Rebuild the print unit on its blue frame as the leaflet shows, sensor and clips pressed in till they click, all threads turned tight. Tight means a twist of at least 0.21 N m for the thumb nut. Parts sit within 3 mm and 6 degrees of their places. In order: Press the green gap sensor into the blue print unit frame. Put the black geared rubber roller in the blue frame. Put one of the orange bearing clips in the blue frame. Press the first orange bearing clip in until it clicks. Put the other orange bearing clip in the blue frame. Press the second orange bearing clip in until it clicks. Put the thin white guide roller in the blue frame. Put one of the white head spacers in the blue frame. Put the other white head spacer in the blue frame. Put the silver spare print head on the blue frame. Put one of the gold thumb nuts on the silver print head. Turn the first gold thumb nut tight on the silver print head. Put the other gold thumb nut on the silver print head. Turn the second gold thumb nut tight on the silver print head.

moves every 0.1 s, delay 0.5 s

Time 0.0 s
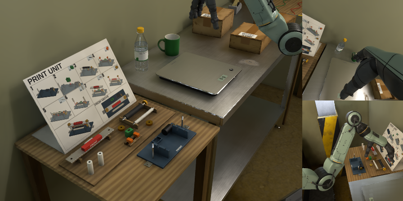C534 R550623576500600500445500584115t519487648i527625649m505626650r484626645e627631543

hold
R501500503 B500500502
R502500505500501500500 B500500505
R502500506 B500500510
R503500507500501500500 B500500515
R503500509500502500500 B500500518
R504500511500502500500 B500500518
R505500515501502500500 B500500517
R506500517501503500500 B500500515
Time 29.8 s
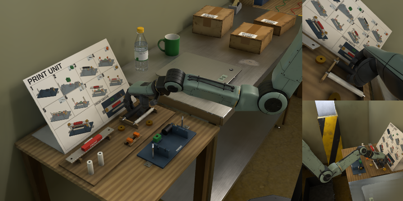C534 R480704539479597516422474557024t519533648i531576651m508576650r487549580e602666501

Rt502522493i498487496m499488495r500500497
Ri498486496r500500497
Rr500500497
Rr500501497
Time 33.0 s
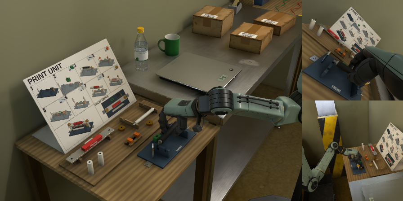C534 R514695495483596521421474555016t519537648i531572650m508573650r487551567e630671493

R500503499
R499503498
R498502498
R498501498
R498501497
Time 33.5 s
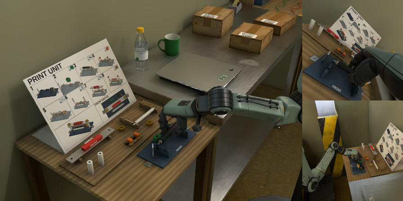C534 R514696495483597520421475556016t519537648i531572650m508573650r487551567e630671493

R499502498499500501500
R500503500498500502500
R501505500497500502500
R501508500497500502500
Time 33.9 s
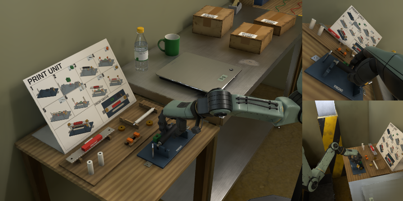C534 R514698494483597520421475556016t519537648i531572650m508573650r487551567e630671493

R501509501497500502500
R501509501498500502500
R501506500
hold
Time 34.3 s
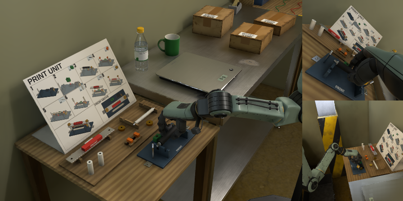C534 R513698494482597518422474557016t519537648i531572650m508573650r487551567e630671493

hold
R500500500
hold
hold
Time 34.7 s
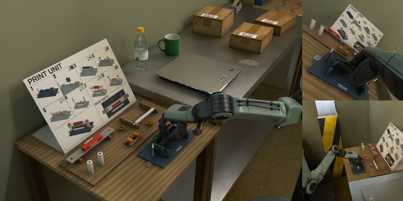C534 R514703494479597514423475558016t519537648i531572650m508573650r487551567e633671494

Rt502511497i499493498m500494498
R500499500t500499500i500499500m500499500
Ri500501500m500501500
hold
Rt500500499i500501500m500501500
R500498500i500501500m500501500
R500492500t500497500i500504500m500504500
R500486500t500496500
R499481500t500498501i500504500m500503500r500499504
R496477500m500502500r500498506
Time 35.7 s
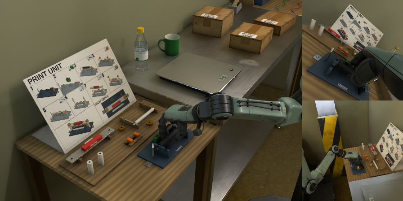C534 R514702494479597514423474558020t519535648i531574650m508575650r487551567e633671494

R487477500r500499506
R479482500t501501500r500499507
R478491500r500499506
R483500500r500499505
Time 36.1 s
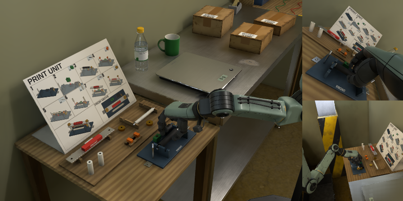C534 R514698494478597514423474558027t519532648i531578650m508578650r487551567e633671494

R491501499
R498500499
Rr500500501
hold
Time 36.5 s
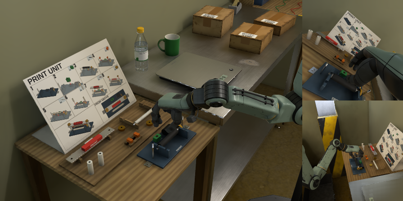C534 R507689494478597514423474558028t519532649i531579651m508580650r487549576e625671492

hold
Rt500495501i500507501m500496497
Rt500482503i497522503m499481483
Rt500466502i493535501m499472461
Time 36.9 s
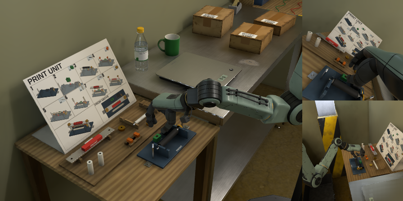C534 R504689494479597514423474558028t519533648i531579651m508580650r487549579e621670491

Rt500462498i493534497m500479449
Rt500473496i493523495m501492464
Ri495511497
Rm500501494
Rm500501495
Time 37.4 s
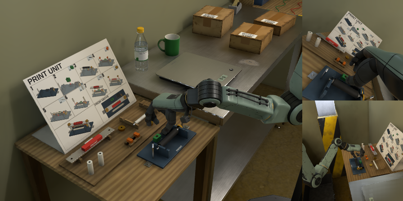C534 R504689494479597514423474558040t519521651i529595653m507566638r487549580e621670491

Rt500505501i499498501
R498500500t500509501i499495501
R495500500499500499500t500511501i499492501
R493501500t500510500i500491501
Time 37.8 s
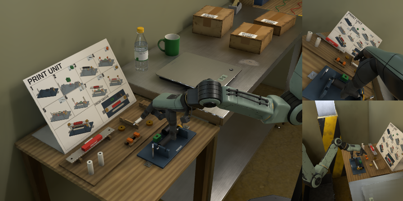C534 R504690494479597514423474558081t519488648i521625649m508551594r487549580e621670491

R493501500499500499500t500510500i500491500
R493500500499500498500t500510500i500490500
R492500501499500498500t500511500i500490500
R490501501499501498500t500511500i500490500
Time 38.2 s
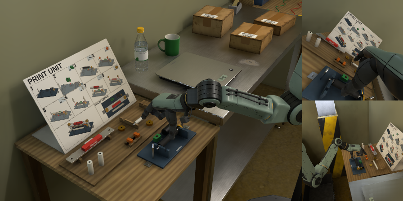C534 R503690493479597514423475558072t519495649i519620650m508552589r487549580e621670491

R489501500498501498500t500510500i500489500
R488500500498501498500t500509500i500489500
R488500500498501497500t500509500i500489500
R487501500497500497500t500500499i500497500
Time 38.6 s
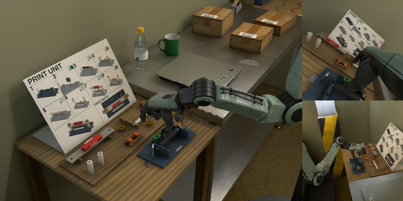C534 R500690493481597512422477558053t519508649i519607650m508552589r487549580e617670491

R487501500497500496500t500509498i501489498m500500498r500500498
R487501500498501496500t500500499i500497500m500501500r500499500
R486501500498501497500t500503501i500498500r500500501
R487502500497501497500t501505500i501494499m500501500r500500499
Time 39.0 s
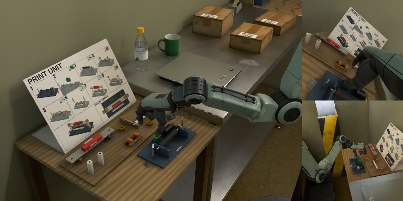C534 R495690494484598510422481560036t519519649i519595650m508552589r487549580e610668490

R488501500497501497500t500499501i499500500m500500501r500501500
R488501501498500497500t500499500i499501500
R488501500498500497500r500500501
R489501500498501498500
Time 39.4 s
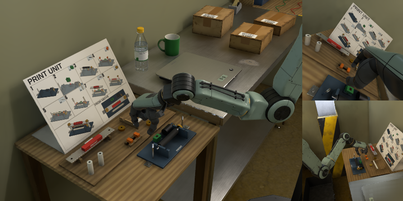C534 R489691493491599506422489562025t519525648i520586650m508552588r487548579e602666489

R491501500499501498500
R492502500499500498500
R492501500499500499500
R494501500
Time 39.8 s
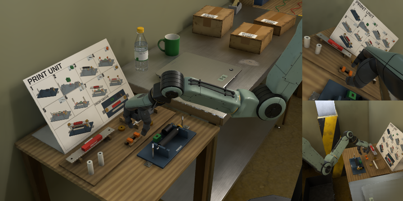C534 R484692493496600502422495562025t519525649i520586650m508553589r487549579e594663489

R495502500499500500500
R495501500
R496501500
R499501500500500499500
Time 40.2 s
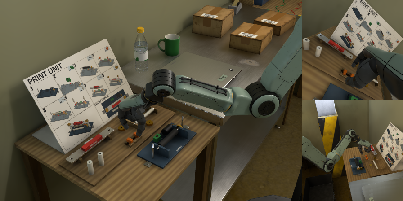C534 R480692493499600500422499563025t519525648i520586650m508553589r487549580e589660488

R500500500
hold
hold
hold
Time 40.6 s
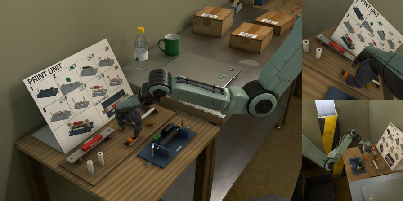C534 R477693493500600499422500563025t519525648i519586650m508553589r487549580e586659488

R500508500500500501500t500504500i500497500
R501516500t500503500i500498500
R501518500t501507499i501494499m500500498r500500498
R500515500t500501500i500498500m500500501r500499500
R500512500t500502500i500498500m500500501r500499500
R500510500t499498501i499502501r500500501
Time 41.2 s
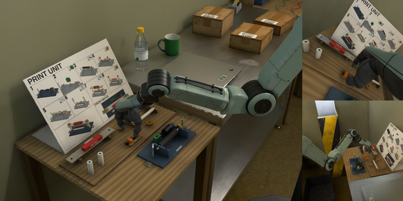C534 R477693493501600499422501563025t519525648i520586650m508553589r487549580e585658488

R500505500t500501500i500498500
Rt500499500i500500501
Ri500499500
Rt500503500i500497500
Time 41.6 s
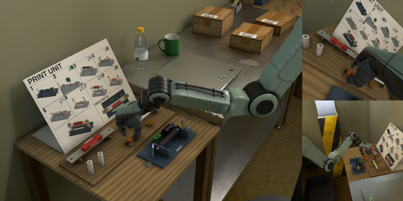C534 R477700493500600499422500563018t520531648i520582649m508552588r487548579e587660489

Rt500507500i501493499
Rt500510500i501494500
Rt500504500i501495500
Rt500503500i500496500
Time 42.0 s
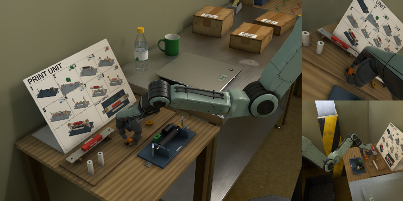C534 R477703493500600499423500563019t520530648i520583650m508552590r487548580e588660489

Rt500500499i500499500
Rt500505499i500495499m500500499r500500499
Rt501509497i501491497m500499496r500500496
Rt501511497i502489496
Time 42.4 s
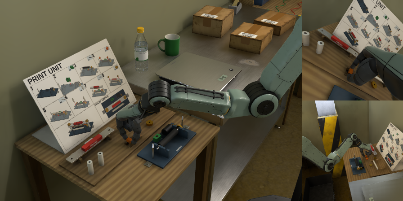C534 R477703493500600499422500563009t520537649i521577650m508552590r487548580e588660489

Rm500500496r500500496
Rt501511497m500500496r500500497
Ri501490498m500500496r500500497
Rm500500496r500500497
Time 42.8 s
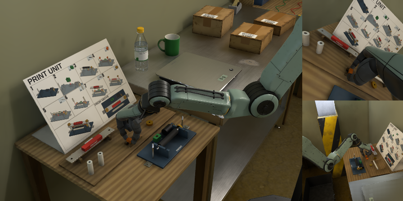C534 R477703493500600499422500563007t520537648i521575650m508552589r487548579e588660489

Rm500500496r500501497
hold
R500496500m500500497r500501497
R500487500
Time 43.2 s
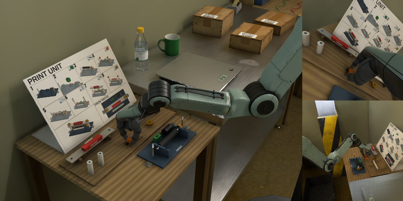C534 R477703493500600499422500563006t520538648i522574649m508552584r487548574e588660489

R505479498500500499500m500501498r500501498
R514475493499500498500
R525479488497499496500t501510498m500502498r500502499
R534487484496499495500
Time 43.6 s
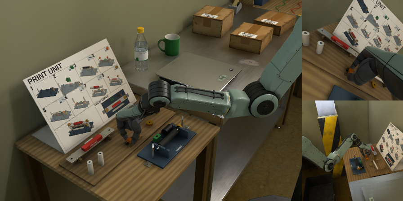C534 R477703493500600499422500563006t520538648i521574650m508552579r487549571e588660489

R537495481496499494500
R537501481497499494500
R532504484498499495500
R524507488498499496500
